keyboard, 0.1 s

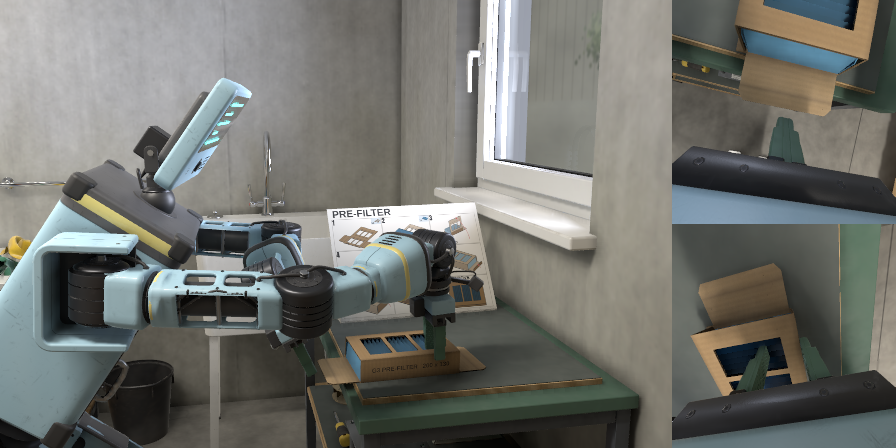R 191 470 1209, 5 100 6, 21 5 -98, 43. L -59 507 1203, 40 91 7, 19 -1 -98, 0. Base. Camera 1294, 0 17 98, 100 1 0

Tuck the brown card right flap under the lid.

R> s1 x6 L> d4 f5 w3
